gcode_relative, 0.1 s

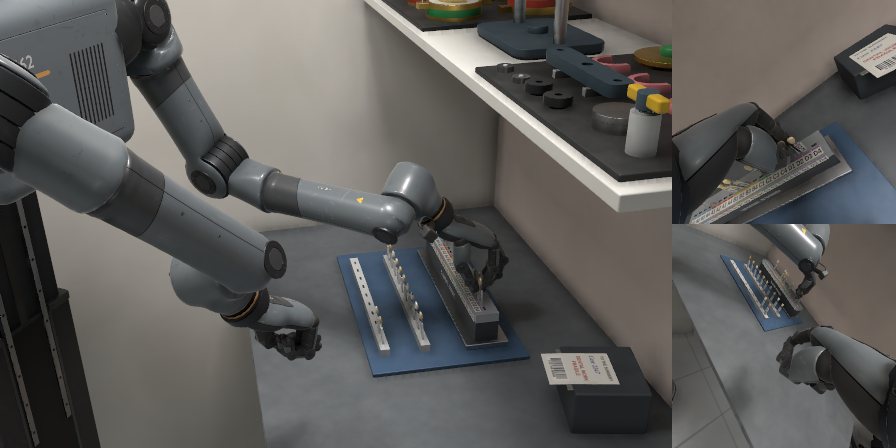R 442 -18 157, 1 0 -100, 46 89 0, 0, tips 36 77 95, 30 110 121, 6 41 65, -13 37 59. L 604 382 102, 7 4 -100, -81 -58 -8, 7, tips 23 -42 122, 24 -55 124, 6 -76 125, -15 -76 121. Base. Camera 890 -783 804, -38 81 -44, 91 41 -4

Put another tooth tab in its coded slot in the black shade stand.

T2 G91 G1 X0.0 Y0.0 Z0.0 A0.0 B0.0 C0.0 S25.5
T2 M100 (thumb) 1.1 0.9 -0.5
